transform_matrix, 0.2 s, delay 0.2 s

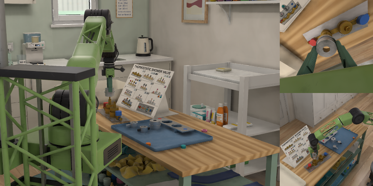R 1067 326 145, 0 0 -100, -85 -53 0, 55. Base. Camera -1147 -697 628, 92 34 -20, 35 -94 0
matrix: 0.528 -0.849 -0.003 1.067 -0.849 -0.528 -0.004 0.326 0.002 0.005 -1.000 0.145; gripper: 0.055
base: 0.000 0.000 0.000

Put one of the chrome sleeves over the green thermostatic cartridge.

matrix: 0.526 -0.850 -0.002 1.067 -0.850 -0.526 -0.004 0.326 0.002 0.004 -1.000 0.140; gripper: 0.047
